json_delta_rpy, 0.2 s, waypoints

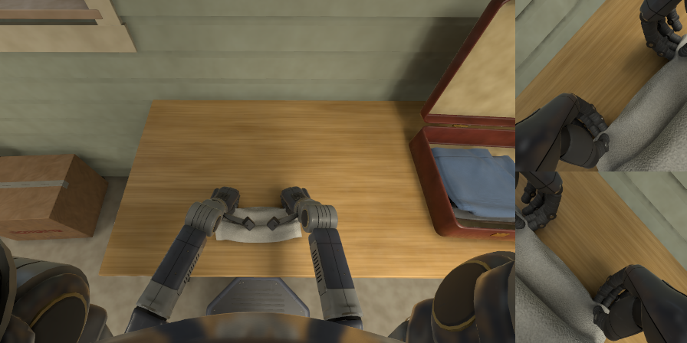R 384 -93 814, -2 -1 -100, 96 27 -2, 3, tips 16 43 119, 21 60 123, 4 63 123, -12 63 122, -28 65 110. L 381 89 813, -1 0 -100, -97 24 2, 2, tips 16 -44 119, 20 -60 123, 4 -62 123, -13 -64 122, -28 -66 109. Base. Head 1 60. Camera 97 1 1560, 50 1 -87, 2 -100 0

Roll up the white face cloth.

{"right": {"position": {"x": -2.0, "y": 0.1, "z": -0.5}, "rotation": {"roll": 0.0, "pitch": -0.1, "yaw": 0.0}, "grip": 0.00, "thumb": {"thumb_x": 1.9, "thumb_y": 12.0, "thumb_z": -4.9}, "index": {"index_x": 0.0, "index_y": -9.0, "index_z": -3.0}, "middle": {"middle_x": 0.0, "middle_y": -5.0, "middle_z": -1.0}, "ring": {"ring_x": 0.0, "ring_y": -2.0, "ring_z": 0.0}, "little": {"little_x": 0.0, "little_y": -2.0, "little_z": 0.0}}, "left": {"position": {"x": -1.9, "y": 0.1, "z": -1.5}, "rotation": {"roll": 0.0, "pitch": -0.4, "yaw": 0.5}, "grip": 0.00, "thumb": {"thumb_x": 1.1, "thumb_y": -11.9, "thumb_z": -5.3}, "index": {"index_x": 0.0, "index_y": 9.0, "index_z": -2.0}, "middle": {"middle_x": 0.0, "middle_y": 5.0, "middle_z": -1.0}, "ring": {"ring_x": 0.0, "ring_y": 4.0, "ring_z": 0.0}, "little": {"little_x": 0.0, "little_y": 4.0, "little_z": 0.0}}, "head": {"pan": 0.1, "tilt": -0.1}}
